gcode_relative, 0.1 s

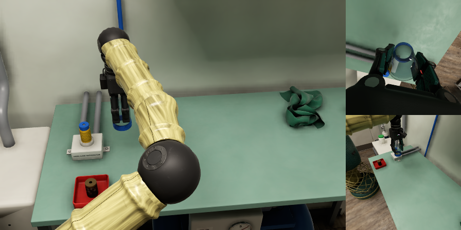R 744 -122 1089, 0 0 -100, -78 -63 0, 54. Camera -5 -762 1824, 68 41 -61, 52 -86 0

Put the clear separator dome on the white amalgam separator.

G91 G1 X-5.3 Y14.1 Z2.2 A-0.2 B-0.1 C10.8 S44.1
